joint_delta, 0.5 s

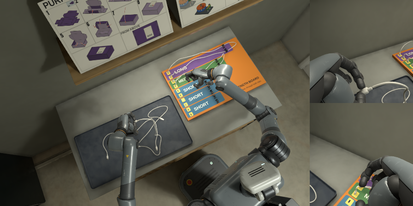R joints 19 40 -4 115 55 -77 38, 595 -216 177, -2 50 -86, 100 3 -1, 13, tips 17 26 107, 26 67 109, 6 43 75, -13 40 67. L joints 52 74 -39 109 93 -58 38, 609 177 255, -16 -44 -88, -96 26 4, 0, tips 17 -34 107, 25 -55 109, 6 -45 63, -14 -42 56. Torso joints 649. Base. Camera 286 218 1508, 25 -14 -96, -63 -77 -5

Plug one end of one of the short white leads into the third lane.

R503478492483549582347500t500500500i500500500m500500500r500501499 L527381420519359556728501t502489495i499511493m500500500r500500500 B500500500
